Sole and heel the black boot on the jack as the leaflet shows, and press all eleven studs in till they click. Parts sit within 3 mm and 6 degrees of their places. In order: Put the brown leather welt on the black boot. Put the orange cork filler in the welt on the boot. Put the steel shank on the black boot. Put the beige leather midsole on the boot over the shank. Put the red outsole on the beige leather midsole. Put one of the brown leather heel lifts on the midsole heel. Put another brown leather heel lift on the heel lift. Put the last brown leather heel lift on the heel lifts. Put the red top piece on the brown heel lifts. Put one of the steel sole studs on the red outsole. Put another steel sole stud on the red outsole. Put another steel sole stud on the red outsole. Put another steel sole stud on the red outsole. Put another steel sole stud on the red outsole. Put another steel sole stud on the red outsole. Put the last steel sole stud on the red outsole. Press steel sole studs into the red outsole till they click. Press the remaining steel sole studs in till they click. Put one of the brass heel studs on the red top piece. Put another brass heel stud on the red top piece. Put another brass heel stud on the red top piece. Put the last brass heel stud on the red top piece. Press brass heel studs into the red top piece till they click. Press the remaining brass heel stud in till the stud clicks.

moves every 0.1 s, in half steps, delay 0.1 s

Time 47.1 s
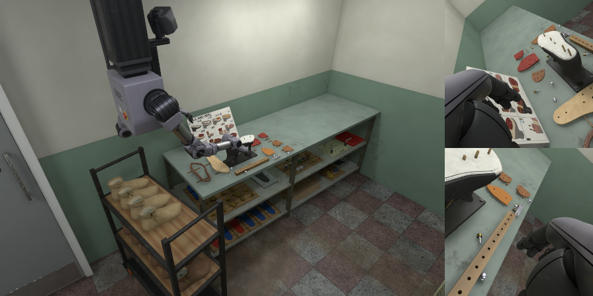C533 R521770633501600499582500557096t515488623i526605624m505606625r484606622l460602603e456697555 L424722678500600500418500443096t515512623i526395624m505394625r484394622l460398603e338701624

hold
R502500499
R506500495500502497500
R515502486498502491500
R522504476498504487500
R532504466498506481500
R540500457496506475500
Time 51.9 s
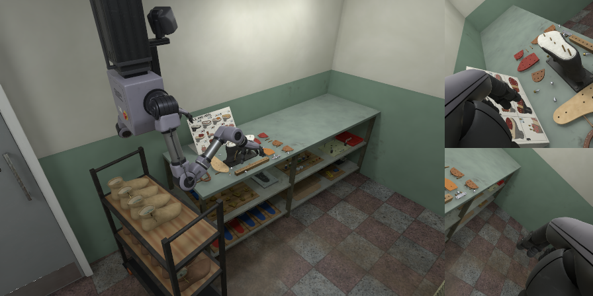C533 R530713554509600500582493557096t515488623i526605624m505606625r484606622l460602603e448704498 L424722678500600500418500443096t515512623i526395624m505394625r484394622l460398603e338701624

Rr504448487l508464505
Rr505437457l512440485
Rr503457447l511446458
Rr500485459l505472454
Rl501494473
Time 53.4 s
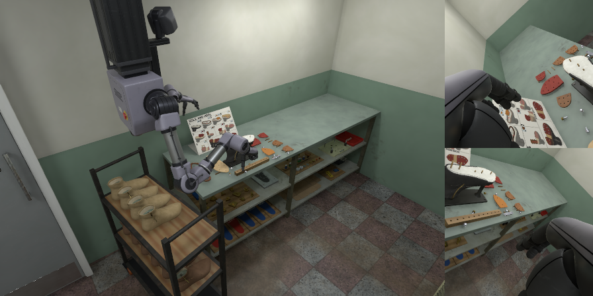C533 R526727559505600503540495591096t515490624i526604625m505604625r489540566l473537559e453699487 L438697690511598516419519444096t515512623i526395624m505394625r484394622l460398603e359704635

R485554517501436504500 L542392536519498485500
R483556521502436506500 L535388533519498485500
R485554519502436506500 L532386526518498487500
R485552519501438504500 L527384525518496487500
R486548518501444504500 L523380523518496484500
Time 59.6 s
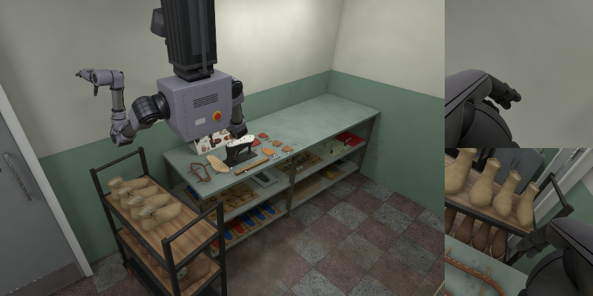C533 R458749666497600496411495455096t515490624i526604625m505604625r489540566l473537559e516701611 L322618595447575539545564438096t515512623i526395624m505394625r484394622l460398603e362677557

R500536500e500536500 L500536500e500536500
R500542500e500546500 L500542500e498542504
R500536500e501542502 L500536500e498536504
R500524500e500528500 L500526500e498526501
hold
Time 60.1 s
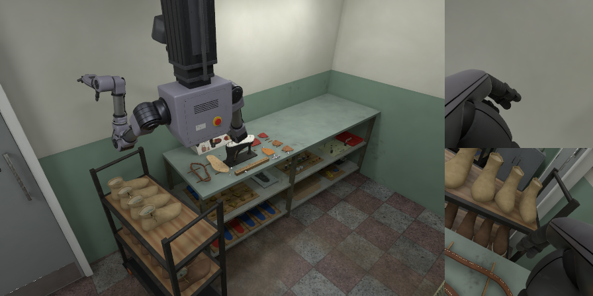C533 R458758666497600496411495455096t515490624i526604625m505604625r489540566l473537559e516711610 L322627595447575539545564438096t515512623i526395624m505394625r484394622l460398603e362686557

L500500500
hold
hold
hold
R497518490t500499500
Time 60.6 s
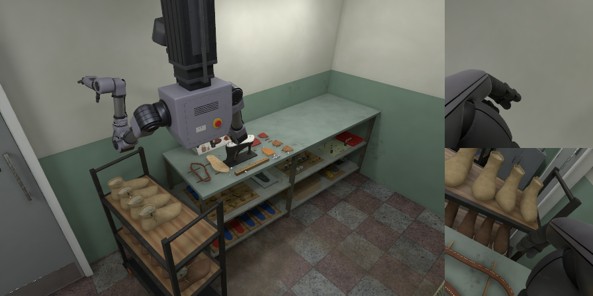C533 R458758666497600496411495455096t515490624i526604625m505604625r489540566l473537559e516710610 L322627595447575539545564438096t515512623i526395624m505394625r484394622l460398603e362686557

R494536479
R493552470498500501500
R492560466498500501500
R490570460498500501500
R488582454498500501500
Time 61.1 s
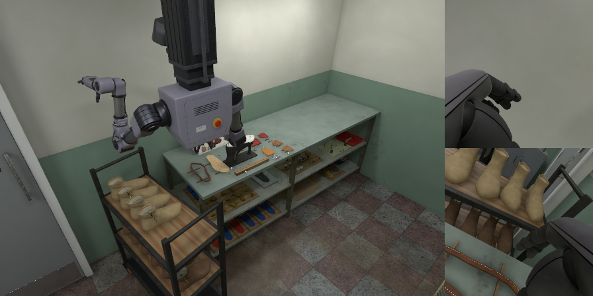C533 R456769659496600495411494455096t515489623i526604625m505604625r489540566l473537559e514712606 L322627595447575539545564438096t515512623i526395624m505394625r484394622l460398603e362686557

R488588451498500501500
R488592448500500503500
R488586451500500503500
R490576457498500501500
R492566466
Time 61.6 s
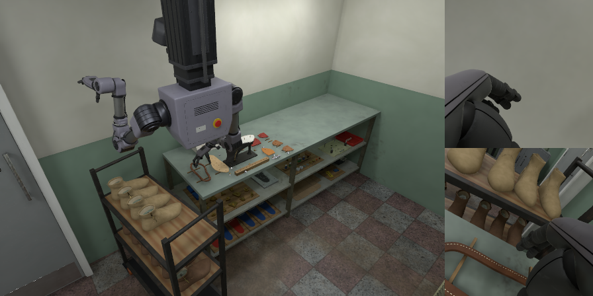C533 R453792647495600493411492456096t515489623i526604625m505604625r489540566l473537559e508715597 L322627595447575539545564438096t515512623i526395624m505394625r484394622l460398603e362686557

R493558475
R496548485
R498538494
R500524497
R499514498
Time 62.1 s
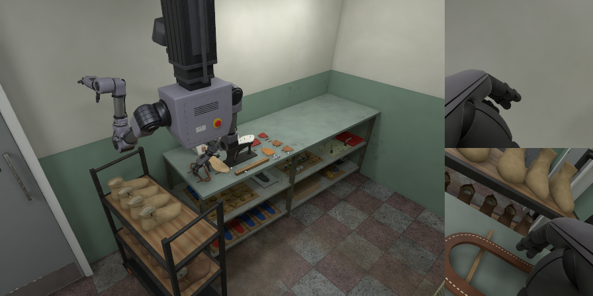C533 R452805642495600492411492456096t515489623i526604625m505604625r489540566l473537559e502715598 L322627595447575539545564438096t515512623i526395624m505394625r484394622l460398603e362686557

R500508500
hold
hold
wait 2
R500502500501500502500
R502504499
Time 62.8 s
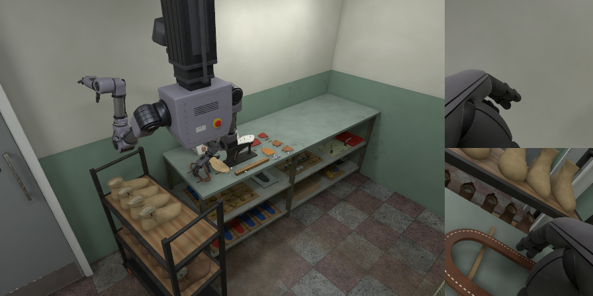C533 R452806642495600493411492456096t515489623i526604625m505604625r489540566l473537559e501715599 L322627595447575539545564438096t515512623i526395624m505394625r484394622l460398603e362686557

R502508499
R499508498
R500500500
hold
R502500499t500501500
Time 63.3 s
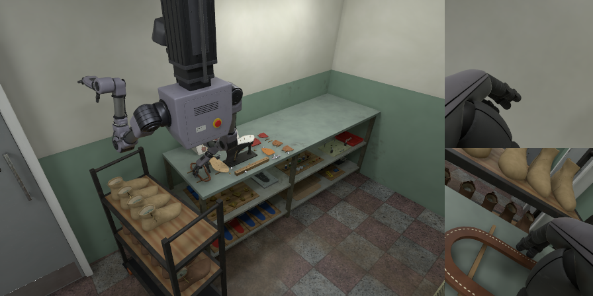C533 R452807642494600493411492456096t515489623i526604625m505604625r489540566l473537559e501715599 L322627595447575539545564438096t515512623i526395624m505394625r484394622l460398603e362686556

Rt500501500
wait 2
Rt500503501i500499500m500499500
Rt500506501i500495500m500496500
Rt500509501i499492500m500492500
Rt500512501i499491500m500490500
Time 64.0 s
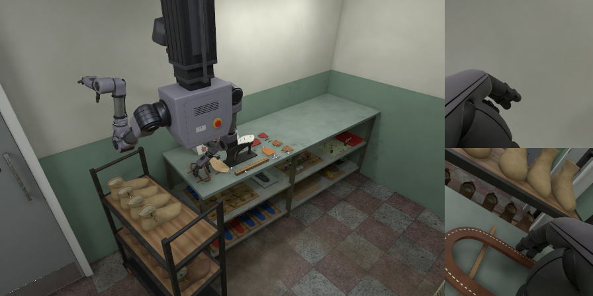C533 R452807642494600493411492456096t515490623i526601625m505603625r489540566l473537559e501715599 L322627595447575539545564438096t515512623i526395624m505394625r484394622l460398603e362686557

Rt500511501i499490500m500489500
Rt500499500i499490500m500501500
Ri500499500m500499500
Rt501509502i500497501m500496500r500500498l500500499
Rt501522503i500494501m500490500r500500497l500500497
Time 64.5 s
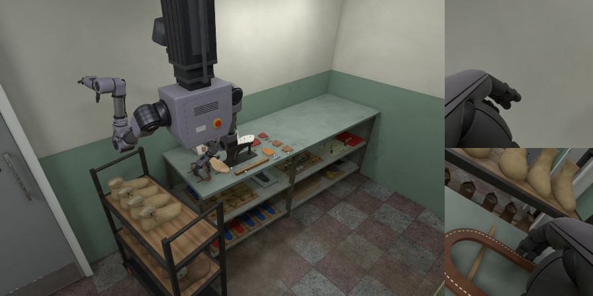C533 R452807642494600493411492456085t515493624i525591625m505595625r489540566l473537559e501715599 L322627595447575539545564438096t515512623i526395624m505394625r484394622l460398603e362686556

Rt501527502i499490500m500488499
Ri499490500r500500497
R498502497i499489500m500488499r500500497l500500498
Rl500500498
Rr500500497l500500498
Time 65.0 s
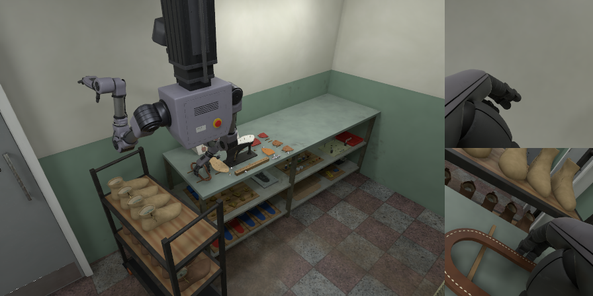C533 R452807642495600493411492456080t515497625i524590625m505593625r489540562l473537556e501715599 L322627595447575539545564438096t515512623i526395624m505394625r484394622l460398603e362686557

Rl500501498
Rr500501497l500501498
hold
R499500498r500501498l500501498
R499494498
R502482499
R504464502500502500500r500501499l500501499
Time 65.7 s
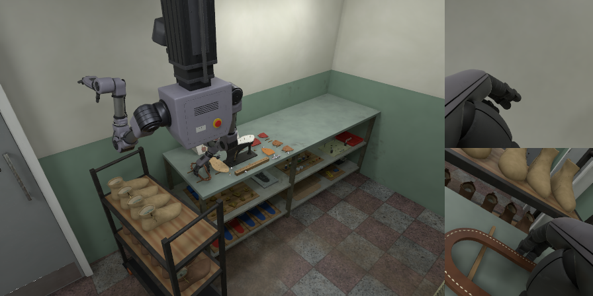C533 R452806642494600493411492456080t515497625i524590625m505593625r488541557l473539552e501715599 L322627595447575539545564438096t515512623i526395624m505394625r484394622l460398603e362686557

R509448506500506500500
R520436513500512500500
R531424521500520500500
R543416530502528499500
R548408534502532499500
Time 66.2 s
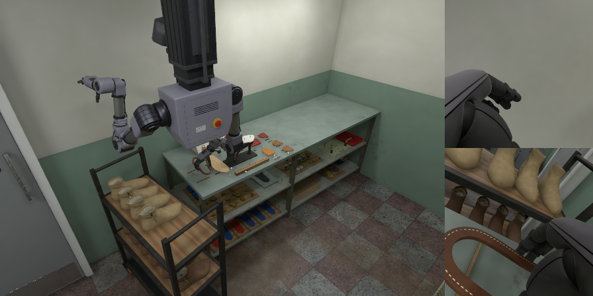C533 R455792644494600494407492463080t515497625i524590625m505593625r488542556l472540551e511716592 L322627595447575539545564438096t515512623i526395624m505394625r484394622l460398603e362686556

R551408534500532500500
R552404536500534500500
R555408536500534500500
R556412538500536500500
R559418541502538499500
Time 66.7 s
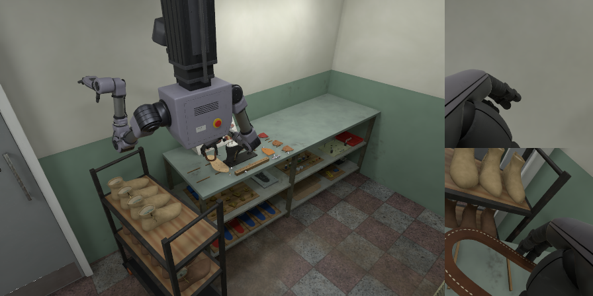C533 R470766654494600497400494494080t515497625i524590625m505593625r488542556l472540551e542707593 L322627595447575539545564438096t515512623i526395624m505394625r484394622l460398603e362686556

R559428541502540499500
R557438539502538499500
R560444542502538499500
R560454542502538499500
R557466539502538499500
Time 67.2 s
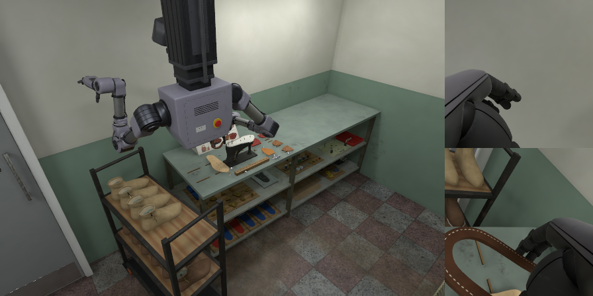C533 R484750663495600500403495525080t515497625i524590625m505593625r488542556l472540551e564691600 L322627595447575539545564438096t515512623i526395624m505394625r484394622l460398603e362686556

R556474538502538499500
R557482539502538499500
R557492539502538499500
R556502538502538499500
R557512539502540499500t502524501r500501499
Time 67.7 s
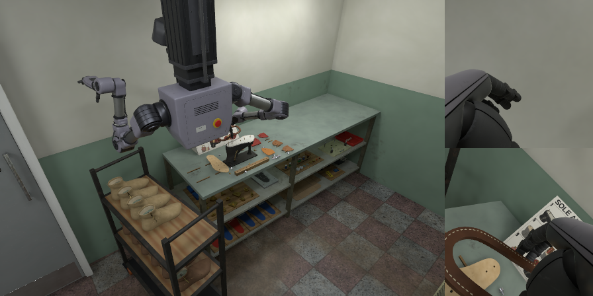C533 R500744675496600502419496558080t515497625i524590625m505593625r488542556l472540551e578666609 L322627595447575539545564438096t515512623i526395624m505394625r484394622l460398603e362686556

R557520539502540499500
R553522537502536499500
R547522532502532499500
R538526527502526499500
R527536519502520499500
